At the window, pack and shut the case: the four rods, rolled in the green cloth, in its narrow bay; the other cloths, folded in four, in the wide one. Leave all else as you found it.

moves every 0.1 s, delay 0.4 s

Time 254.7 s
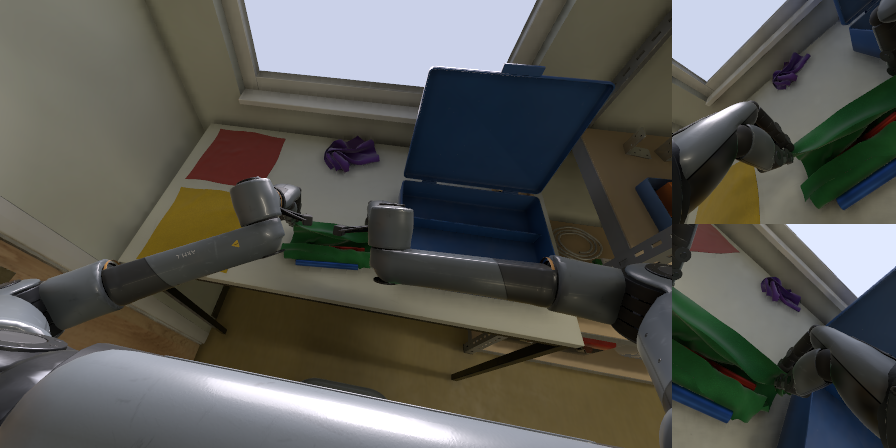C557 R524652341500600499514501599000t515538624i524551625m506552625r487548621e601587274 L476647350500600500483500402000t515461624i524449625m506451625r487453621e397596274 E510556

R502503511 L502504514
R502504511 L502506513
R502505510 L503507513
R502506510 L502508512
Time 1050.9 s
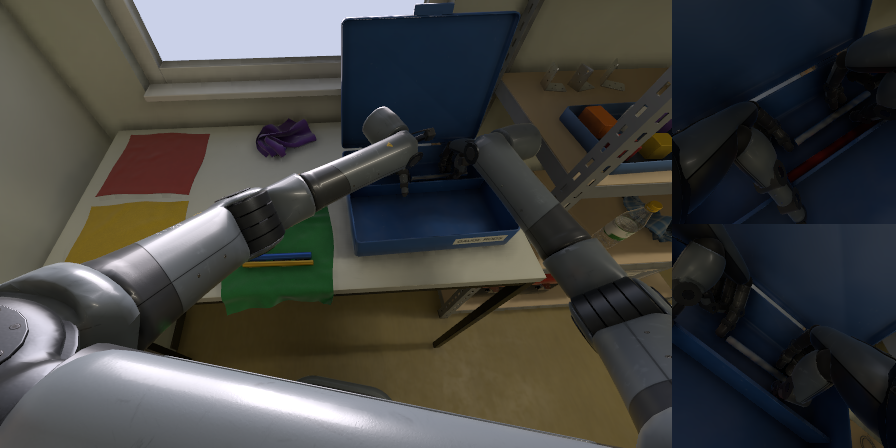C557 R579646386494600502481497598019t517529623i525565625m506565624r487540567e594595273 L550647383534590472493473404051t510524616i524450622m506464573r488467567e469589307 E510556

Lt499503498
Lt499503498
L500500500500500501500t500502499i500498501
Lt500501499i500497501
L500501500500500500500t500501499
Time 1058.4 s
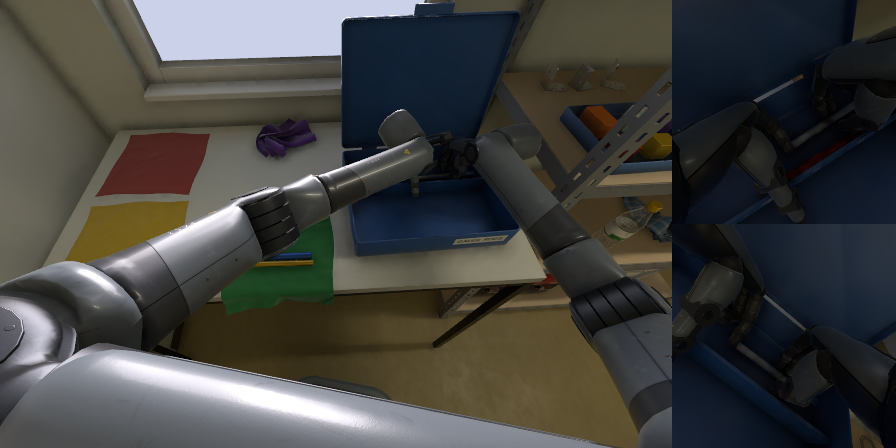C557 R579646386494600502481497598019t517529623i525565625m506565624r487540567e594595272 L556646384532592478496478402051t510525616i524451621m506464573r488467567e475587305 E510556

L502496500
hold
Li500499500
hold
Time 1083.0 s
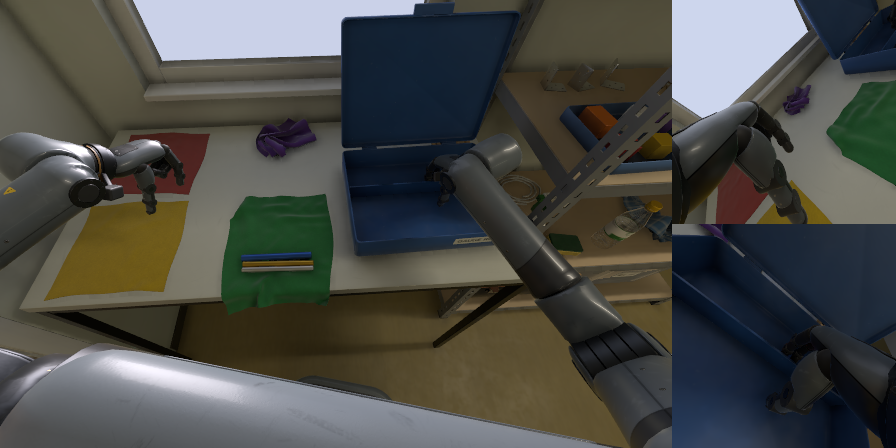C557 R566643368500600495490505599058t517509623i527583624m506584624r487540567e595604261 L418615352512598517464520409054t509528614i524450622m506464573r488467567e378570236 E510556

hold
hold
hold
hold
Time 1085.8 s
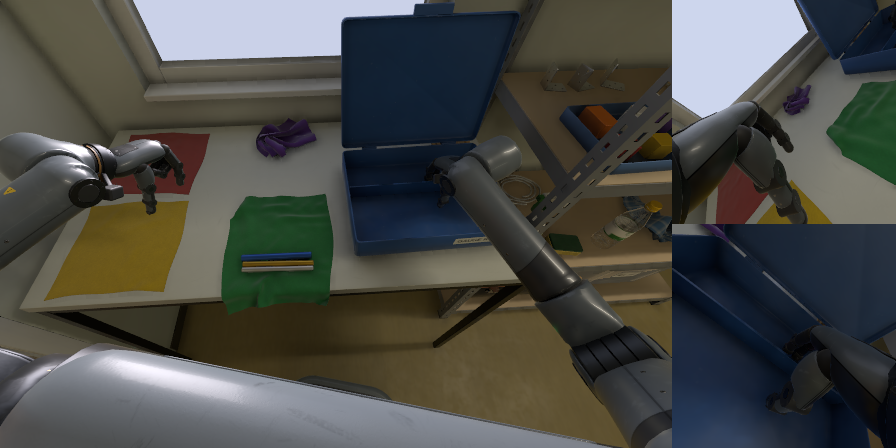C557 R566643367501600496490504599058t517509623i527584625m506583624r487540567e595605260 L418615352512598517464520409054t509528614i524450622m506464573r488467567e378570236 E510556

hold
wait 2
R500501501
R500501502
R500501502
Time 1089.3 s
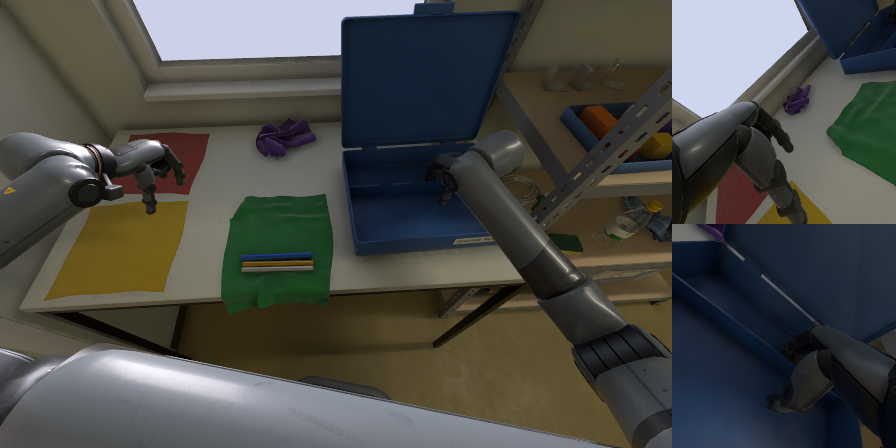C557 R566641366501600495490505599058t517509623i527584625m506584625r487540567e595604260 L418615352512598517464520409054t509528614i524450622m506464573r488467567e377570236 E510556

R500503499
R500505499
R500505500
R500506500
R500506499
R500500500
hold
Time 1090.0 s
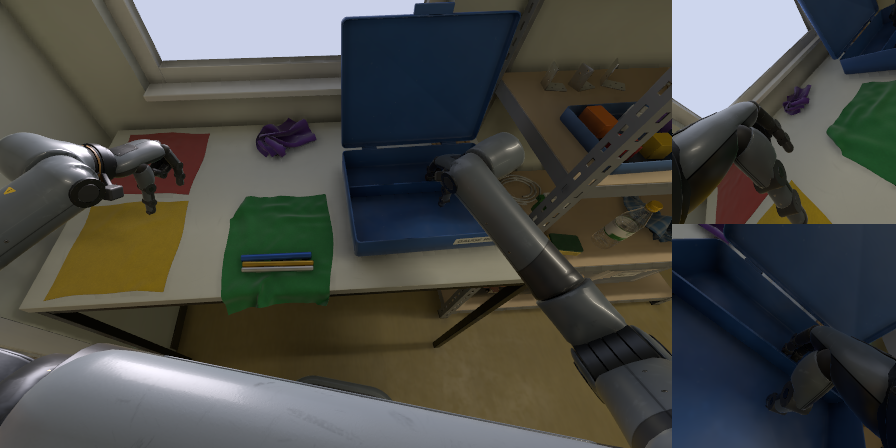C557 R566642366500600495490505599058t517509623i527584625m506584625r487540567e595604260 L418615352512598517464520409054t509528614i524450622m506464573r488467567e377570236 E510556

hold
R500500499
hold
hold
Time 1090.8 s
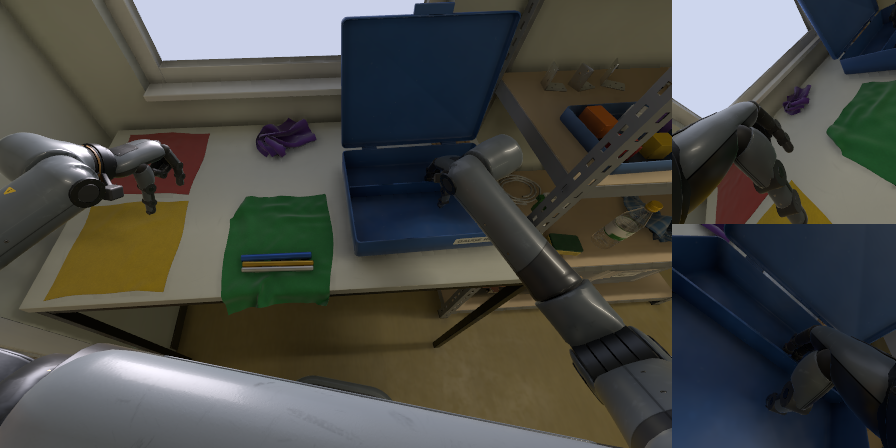C557 R566643366500600495490505599058t517509623i527584625m506584625r487540567e595605260 L418615352512598517464520409054t509528614i524450622m506464573r488467567e377570236 E510556

R501494501 L533499504498499500500
R501493501 L536500506498498500500
R501493501 L538501507497498500500
R502494501 L538501507497499500500
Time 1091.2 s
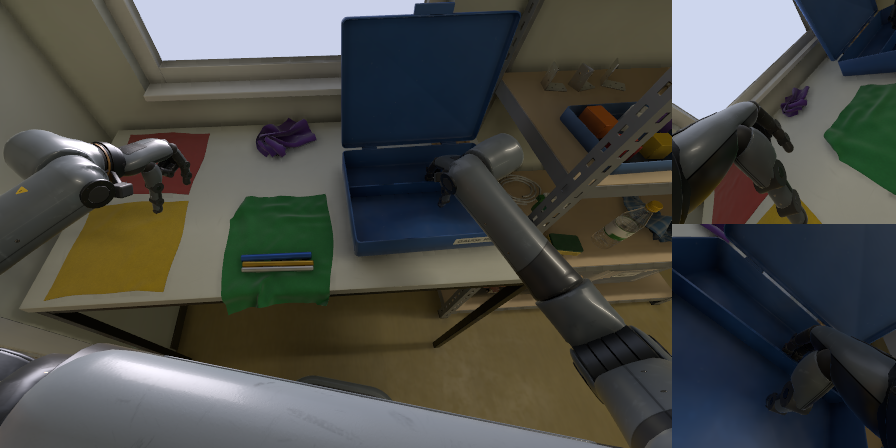C557 R566642366501600495490505599058t517509623i527584625m506584625r487540567e595605260 L422615353512598516464519409054t509528614i524450622m506464573r488467567e377571238 E510556

R502494501 L538501506497499500500
R503495501 L539501506497498499500
R504496501 L539501507497498499500
R506498501 L538501507497498499500
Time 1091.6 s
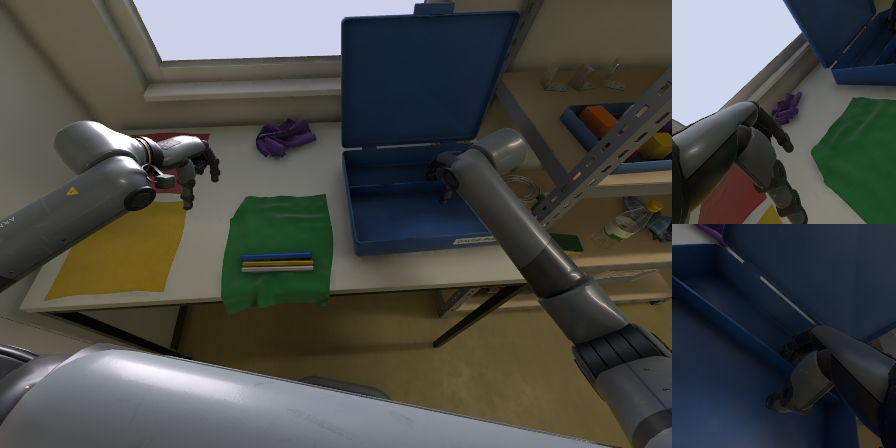C557 R566640367501600495490505599058t517509623i527584625m506584625r487540567e595604260 L437615355511599512466515407054t509528614i524450622m506464573r488467567e378574248 E510556

R507499501 L538501507497498499500
R507499501 L538501508497498499500
R506499501 L537502508497498499500
R507500501 L537502508497497499500
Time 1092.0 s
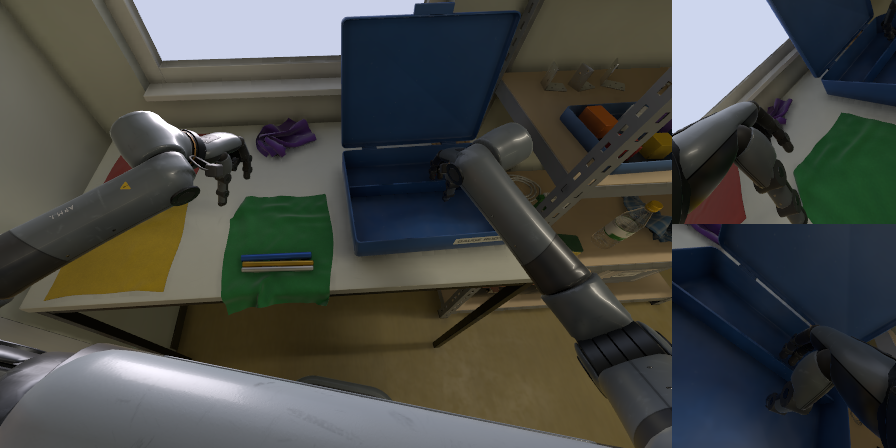C557 R568638367501600495490505599058t517509623i527584625m506584625r487540567e596603261 L452616357511599508469511406054t509528614i524450622m506464573r488467567e382579262 E510556

R507500501500499500500 L537502509497497499500
R507499501 L537502509497497498500
R506499501 L537503510496497498500
R506500500 L536503511496496498500
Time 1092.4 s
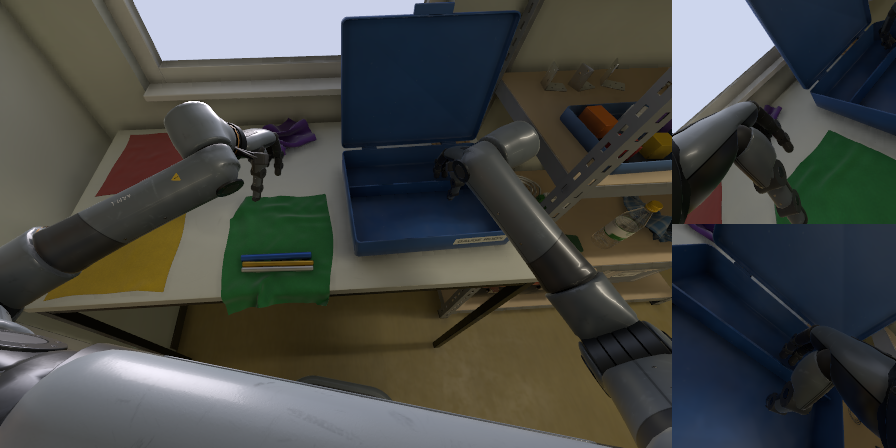C557 R570637368500600495490505599058t517509623i527584625m506584625r487540567e597602261 L470617360512599503472506404054t509528614i524450622m506464573r488467567e391587275 E510556

R506500500 L536503511496496497500
R507500500 L536504510496496497500
R507499501500499500500 L536504510496496497500
R507500501 L536505510496496497500
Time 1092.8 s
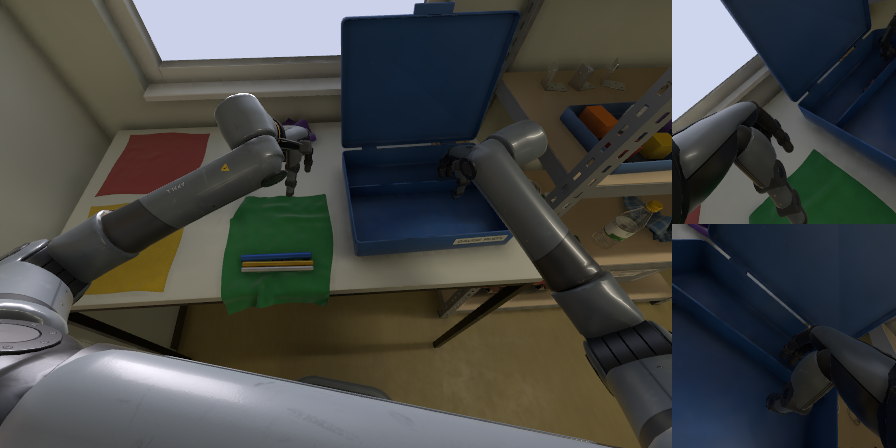C557 R573637368500600495489505599058t517509623i527584625m506584625r487540567e598602261 L487618364514599498477501403054t509528614i524450622m506464573r488467567e404593287 E510556

R506500501 L537506509496496497500
R506500500 L536506508496495498500e531499515
R507499500 L536508507496495498500e530498513
R507499500 L535510507496496497500
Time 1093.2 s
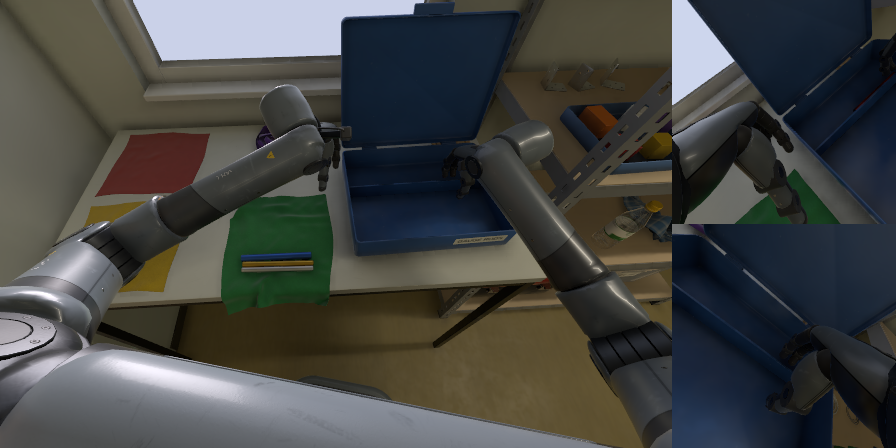C557 R576637368501600495488506599058t517509623i527584625m506584625r487540567e599601261 L502619369518598492483495402054t509528614i524450622m506464573r488467567e418595296 E510556

R506500501500499500500 L534513506497496497500
R506500501 L533517504497496497500
R506499500 L531521504497496497500
R506499500 L527524503498497498500
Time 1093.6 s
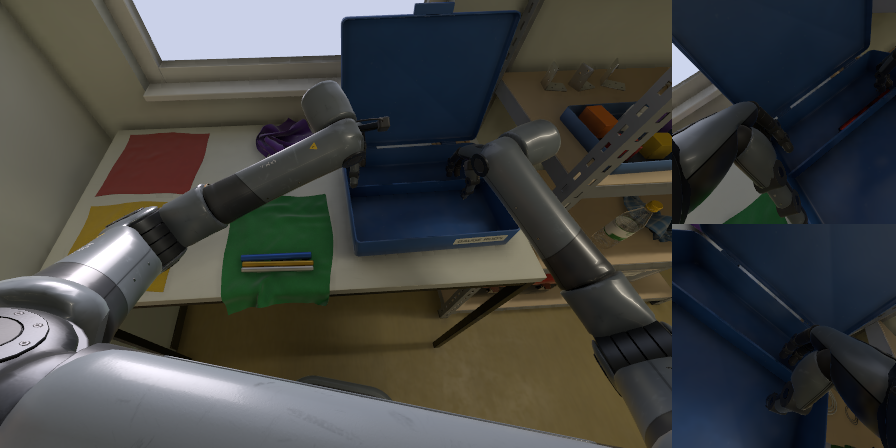C557 R579637368501600495488505599058t517509623i527584625m506584625r487540567e600600260 L518622372522597487489489401054t509528614i524450622m506464573r488467567e432595303 E510556

R506500500 L520525501499498499500
R505500500500499500500 L513525500
R504500500 L506521500
R503499500 L502515499
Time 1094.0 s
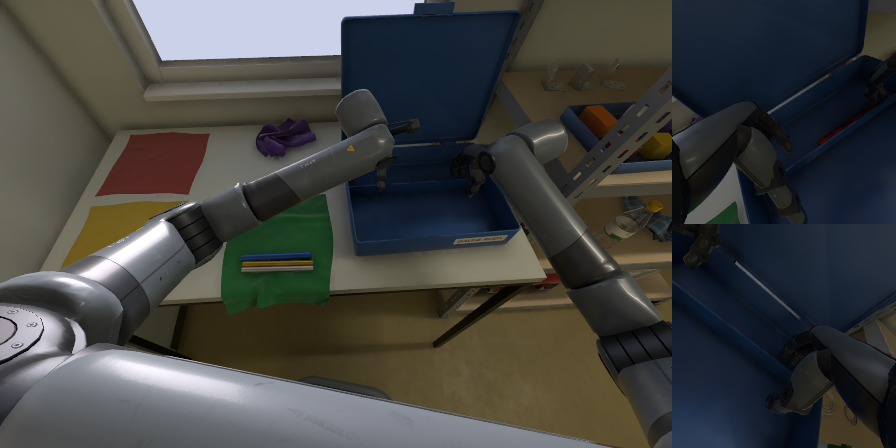C557 R582637369501600495487505599058t517509623i527584625m506584625r487540567e601600260 L533630374527595483494483402054t509528614i524450622m506464573r488467567e445596305 E510556

L501507499
hold
hold
L500502500
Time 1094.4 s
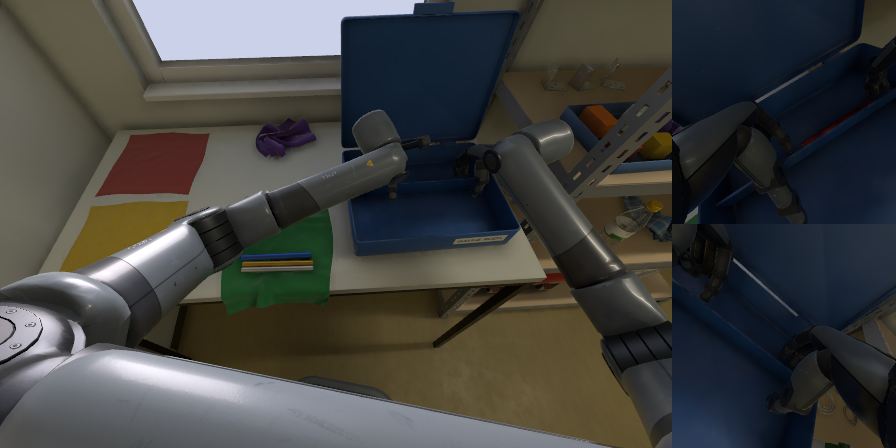C557 R584637369501600494486506599058t517509623i527584625m506584625r487540567e601599260 L539639375528594482496482402054t509528614i524450622m506464573r488467567e452597304 E510556

L500503500
L500504499
L501506499
L502507499
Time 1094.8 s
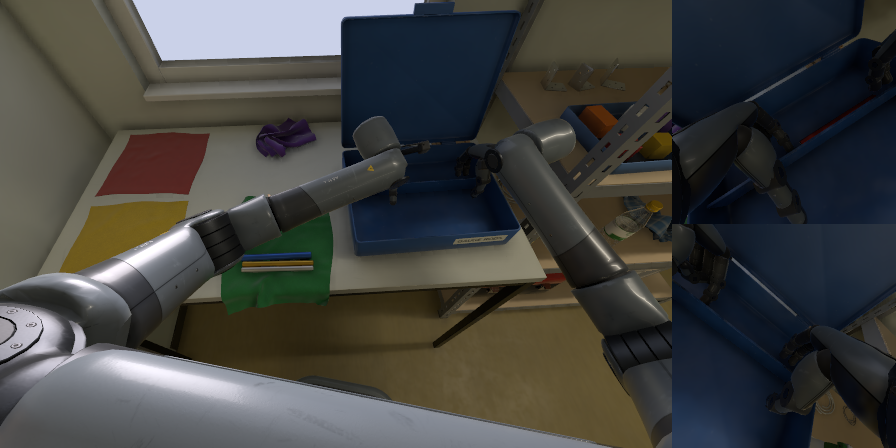C557 R585637369501600495486505599058t517509623i527584625m506584625r487540567e601599260 L540642374528594482496483402054t509528614i524450622m506464573r488467567e452598303 E510556

L504507499
L506505500
L508502500
R500500500 L509501500
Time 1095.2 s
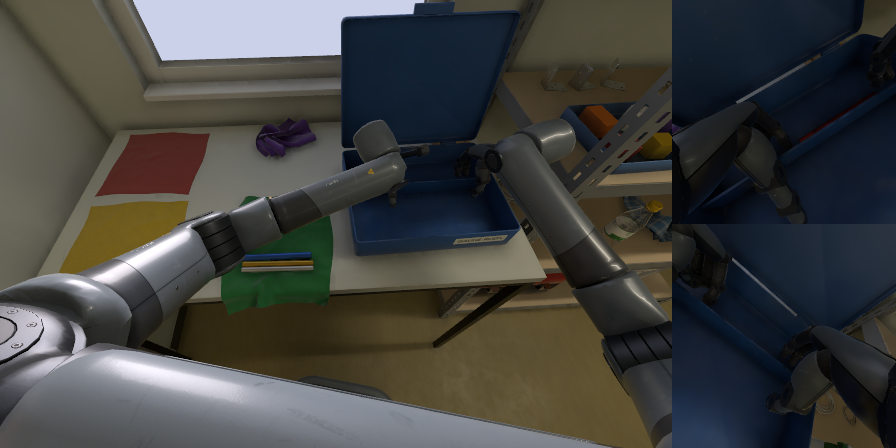C557 R585637369501600495486505599058t517509623i527584625m506584625r487540567e602599260 L540644374528594482496483402054t509528614i524450622m506464573r488467567e453598303 E510556

L509500500
L509500501
L509500501
L509500501
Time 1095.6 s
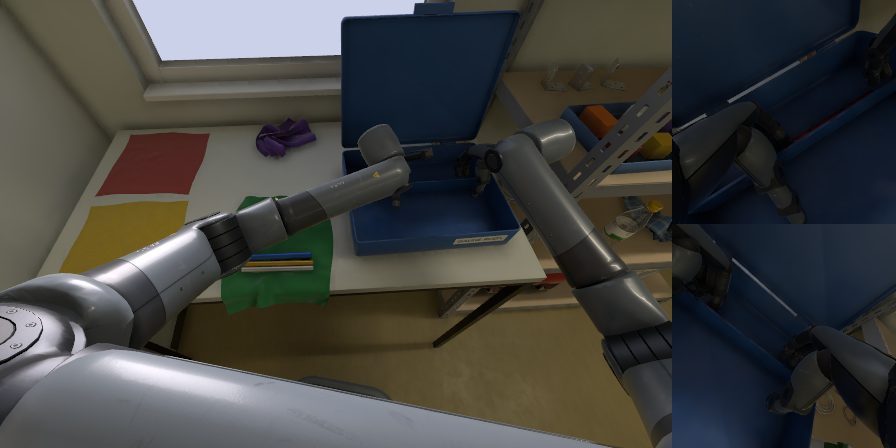C557 R585637369501600495486506599058t517509623i527584625m506584625r487540567e602599260 L543646374528594482496482402054t509528614i524450622m506464573r488467567e455598303 E510556

L509499501
L509499501
L509499500
L508500501
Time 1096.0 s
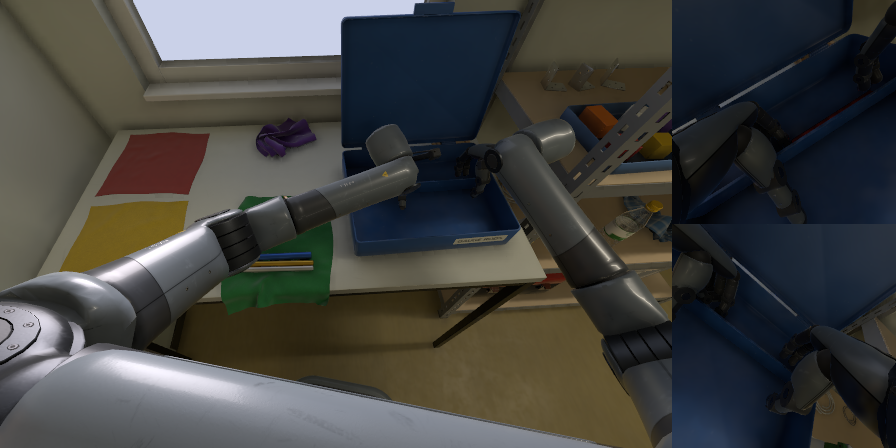C557 R585637369501600495486506599058t517509623i527584625m506584625r487540567e601599260 L547646374528594482496482402054t509528614i524450622m506464573r488467567e459597303 E510556

L509500501
L508500501
L506500501e505495502
L505499500e502496502
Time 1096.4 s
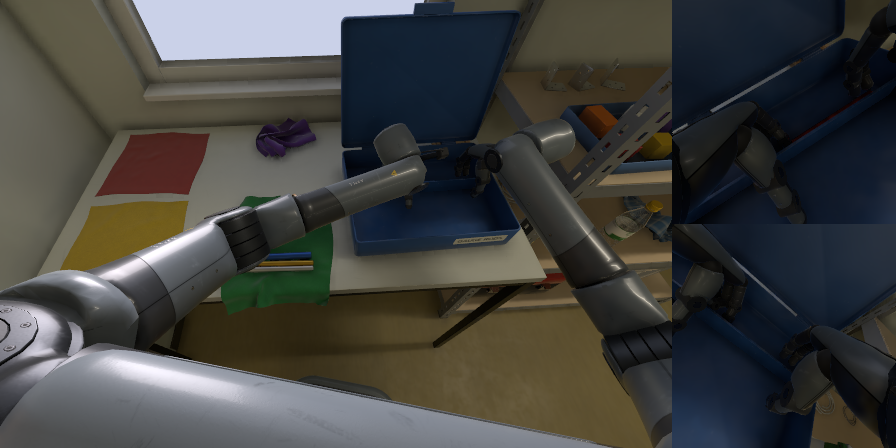C557 R584637369501600495486505599058t517509623i527584625m506584625r487540567e601599260 L551646375528594482496482402054t509528614i524450622m506464573r488467567e463596303 E510556

L504499500
hold
hold
hold
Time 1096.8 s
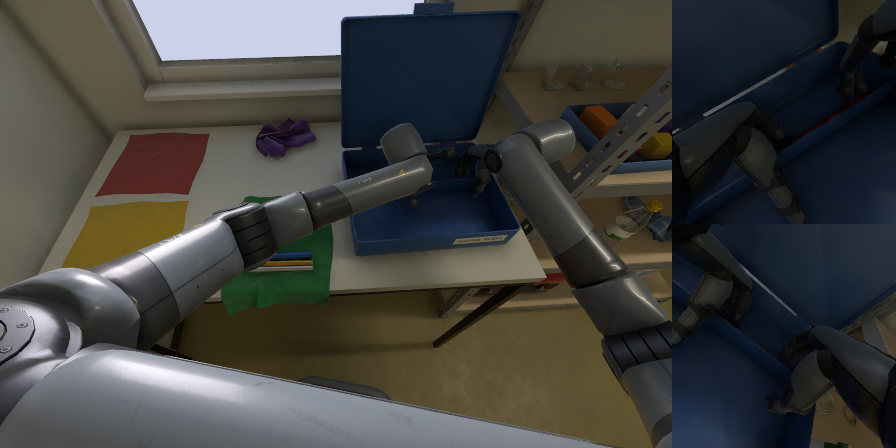C557 R584637369501600495486505599058t517509623i527584625m506584625r487540567e601599260 L554646375528594482496482402054t509528614i524450622m506464573r488467567e466594304 E510556

hold
L500500500
L501500500
L503500500
L503500500
L503500500
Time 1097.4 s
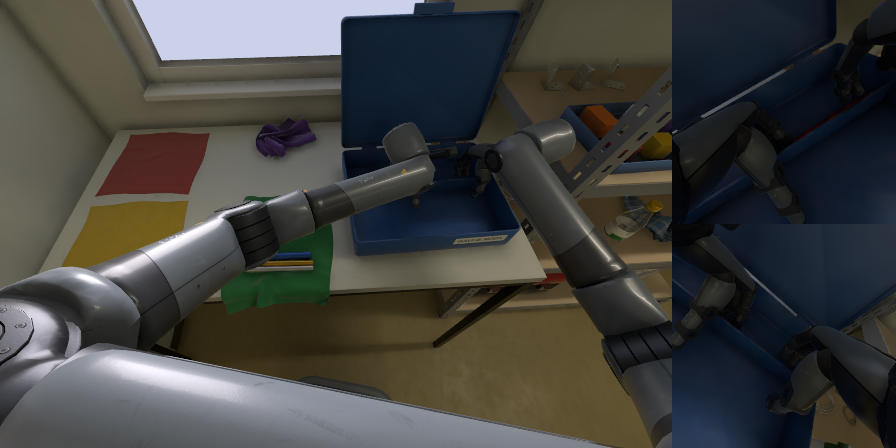C557 R585637369501600495486505599058t517509623i527584625m506584625r487540567e602599260 L555646375528594482496482402054t509528614i524450622m506464573r488467567e467593304 E510556

L503499501
L503499501
L503499500
L500500500
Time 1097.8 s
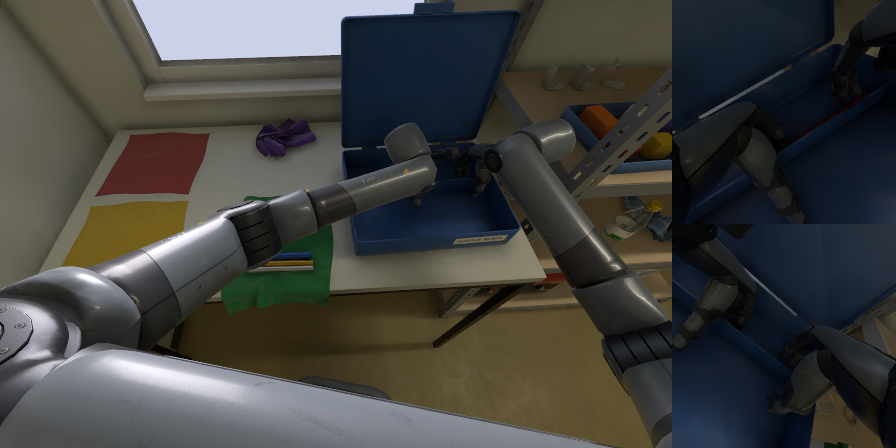C557 R585637369501600495486505599058t517509623i527584625m506584625r487540567e601599260 L556646375528594482496482402054t509528614i524450622m506464573r488467567e468593304 E510556

hold
L500500499
hold
hold
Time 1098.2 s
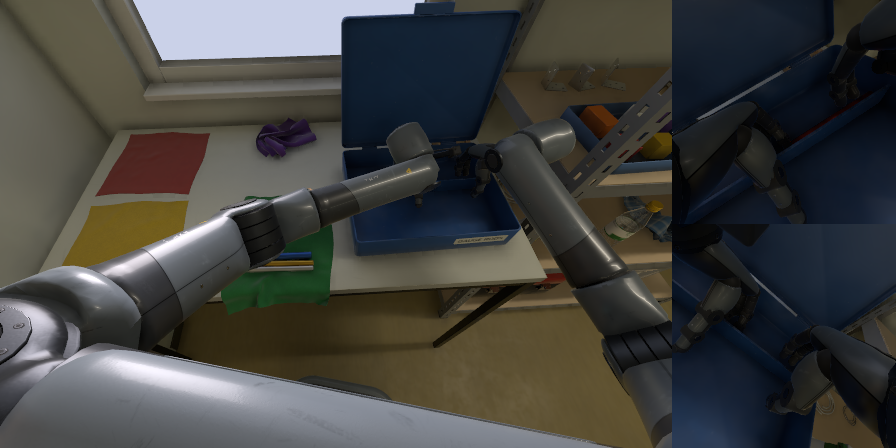C557 R585637369501600495486506599058t517509623i527584625m506584625r487540567e602599260 L557646376528594482496482402054t509528614i524451621m506464573r488467567e470592304 E510556

hold
L501500500
L502500500
hold
L501500499500500499500
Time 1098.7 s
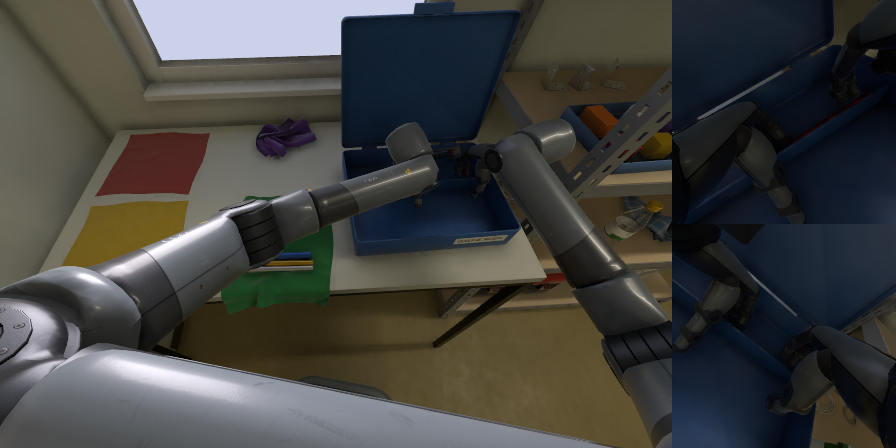C557 R585637369501600495486506599058t517509623i527584625m506584625r487540567e602599260 L557646376528594482496482402054t509528614i524451621m506464573r488467567e469592304 E510556

hold
hold
L502499500
hold
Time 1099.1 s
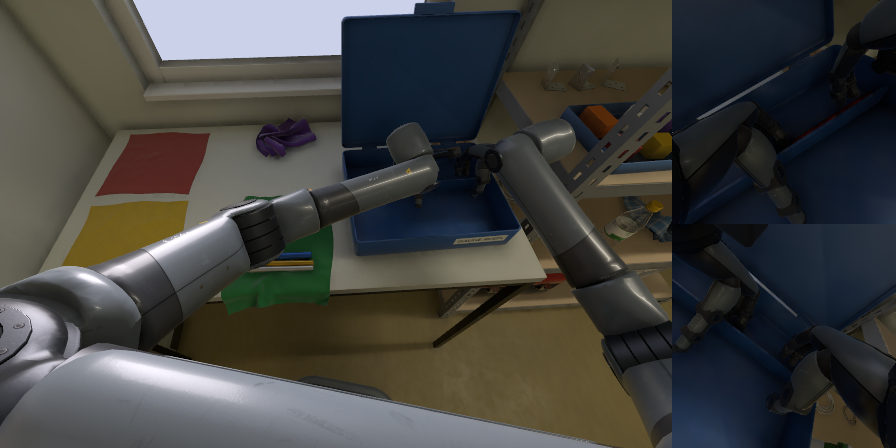C557 R585637369501600495486506599058t517509623i527584625m506584625r487540567e602599260 L557646376528594482496482402054t509528614i524451621m506464573r488467567e470592304 E510556

hold
L501499500
L501499501
L501499503
L501498504
L501498504
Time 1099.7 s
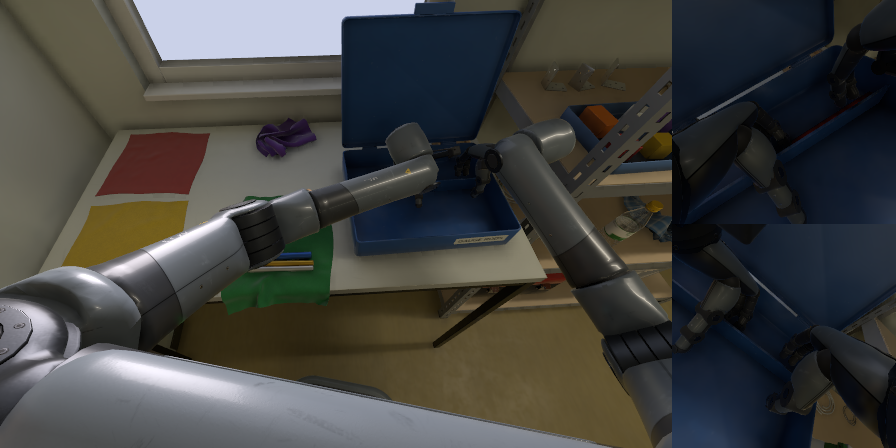C557 R585637369501600495486506599058t517509623i527584625m506584625r487540567e602599260 L557646376529594482496482402054t509528614i524451621m506464573r488467567e469592304 E510556

L501499504
L501499505
L501499505
L501499506
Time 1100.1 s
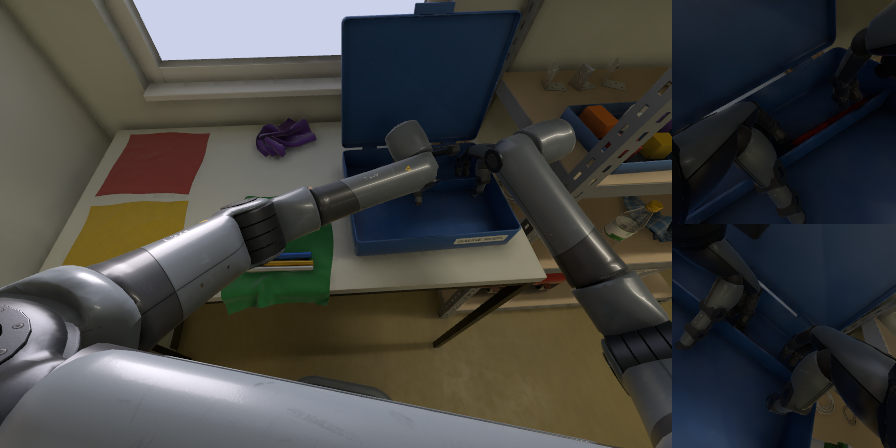C557 R585637369501600495486506599058t517509623i527584625m506584625r487540567e602599260 L557645377529594482496482402054t509528614i524451621m506464573r488467567e470592304 E510556

L501500506
L501500505
L501500505
L502499505
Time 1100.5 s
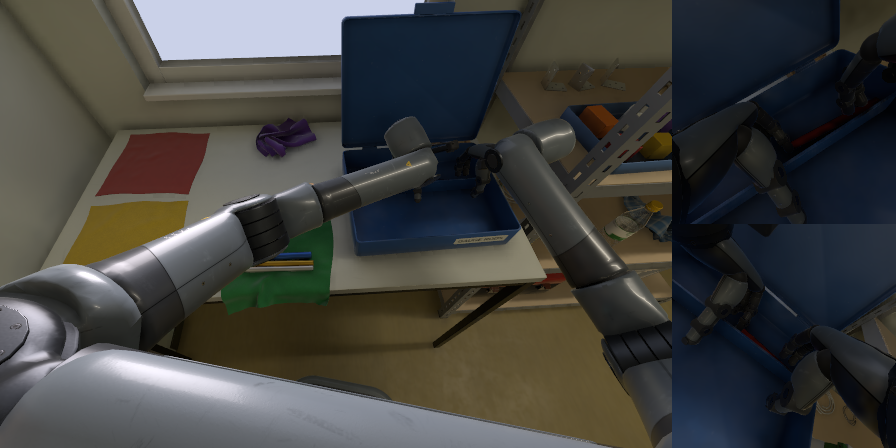C557 R585637369501600495486506599058t517509623i527584625m506584625r487540567e602599260 L557645379529594482496482402054t509528614i524451621m506464573r488467567e471590305 E510556

L502499504
L502500502
L501500502
hold
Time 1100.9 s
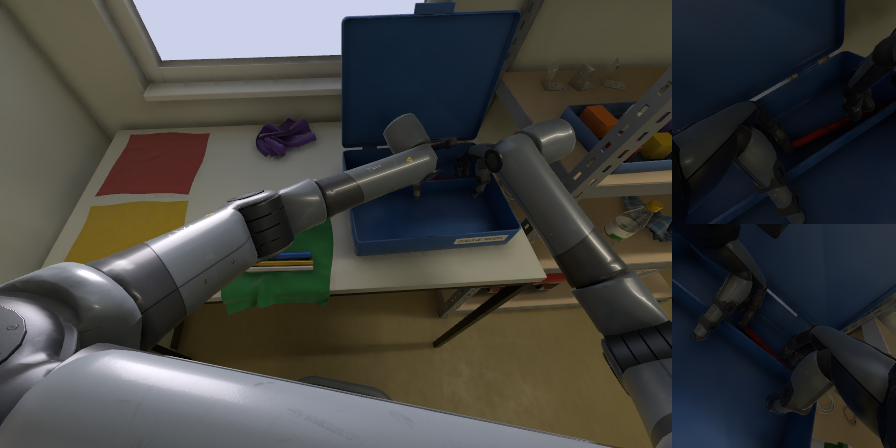C557 R585637369501600495486506599058t517509623i527584625m506584625r487540567e602599260 L556645382529594482496482402054t509528614i524451621m506464573r488467567e473589305 E510556

hold
hold
hold
R500502499
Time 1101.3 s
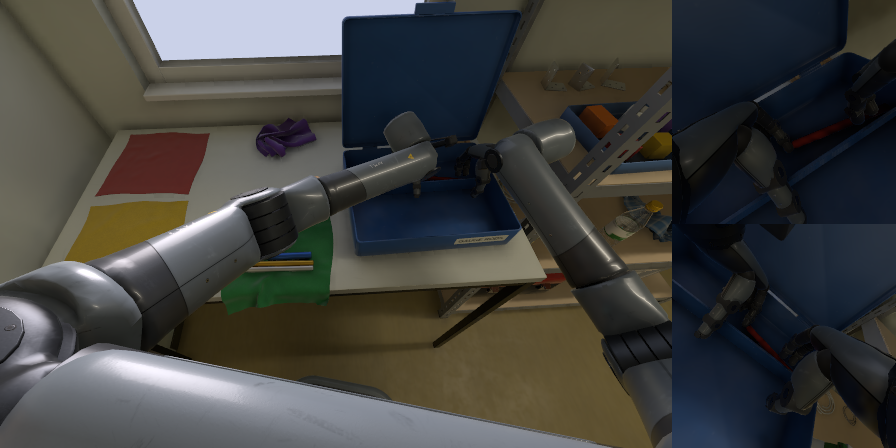C557 R585637369501600495486506599058t517509623i527584625m506584625r487540567e602599260 L557645383529594482496482402054t509528614i524451621m506464573r488467567e475587306 E510556

R500503499
R501505499
R501506499
R500506499
R500505499
R501506499
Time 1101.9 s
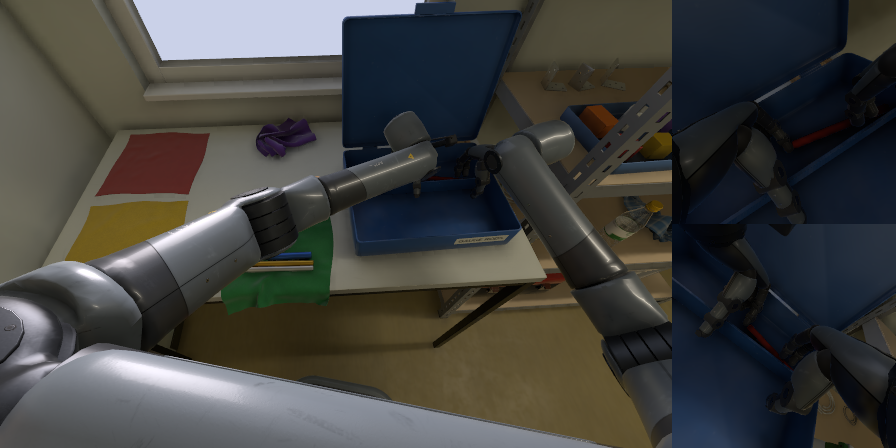C557 R585637369501600494486506599058t517509623i527584625m506584625r487540567e602599260 L557645383529594482496482402054t509528614i524451621m506464573r488467567e475587306 E510556

R501506499
R501506499
R500505500
R500506500
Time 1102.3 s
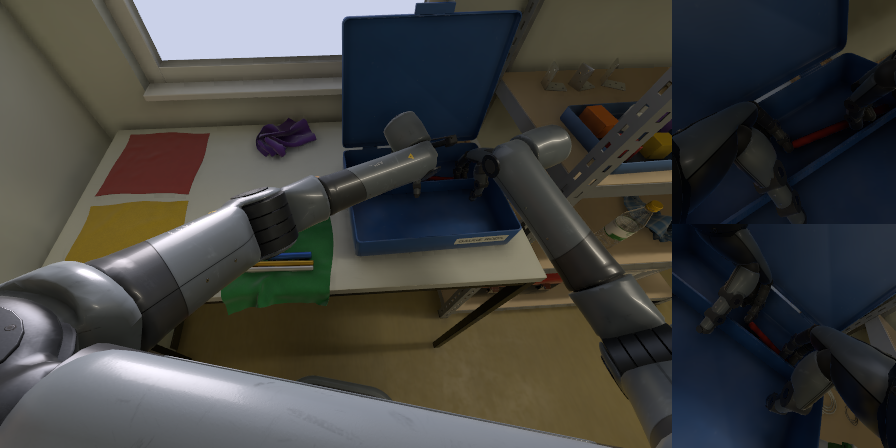C557 R585640368501600495486505599058t517509623i527584625m506584625r487540567e601600259 L557645383529594482496482402054t509528614i524451621m506464573r488467567e475587306 E510556

R500506500
R500506500
R500505500
R500504500
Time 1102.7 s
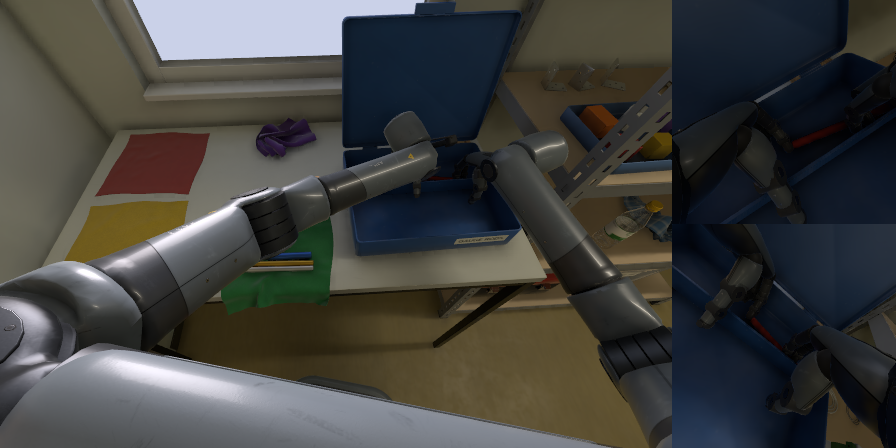C557 R585642368501600494486506599058t517509623i527584625m506584625r487540567e601601259 L557645383529594482496482402054t509528614i524451621m506464573r488467567e475587306 E510556

hold
Rm500501500
R500501500
hold
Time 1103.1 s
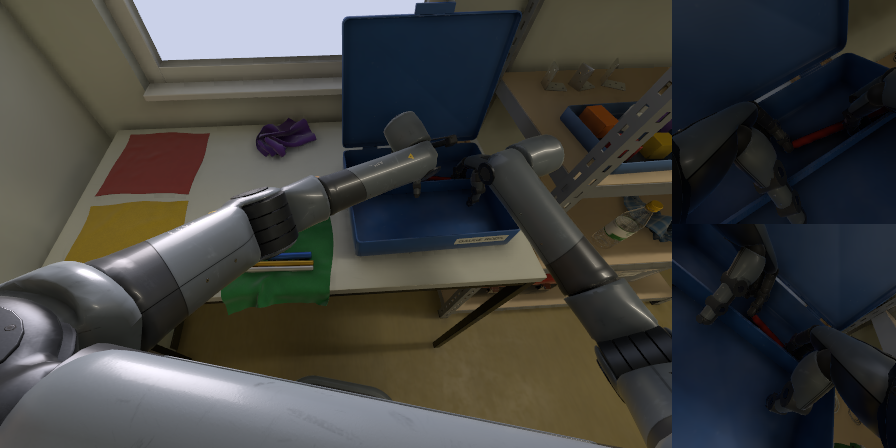C557 R585645368501600495486505599058t517509623i527584625m506584625r487540567e600601259 L557645383529594482496482402054t509528614i524451621m506464573r488467567e475587306 E510556

Rm500502500
hold
R500501501
R500501502
R500501503
R500501504m500503500
R500501504
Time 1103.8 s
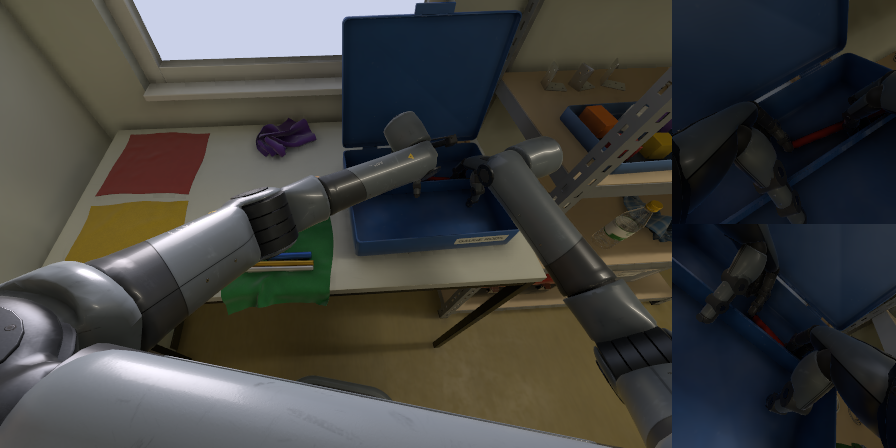C557 R585645368501600495486505599058t517509623i527584625m506583625r487540567e600601259 L557645383529594482496482402054t509528614i524451621m506464573r488467567e475587306 E510556

R500501505m500505501
R500501505m500506501
R500502505m500507501 L501501500500500500500
R500502505
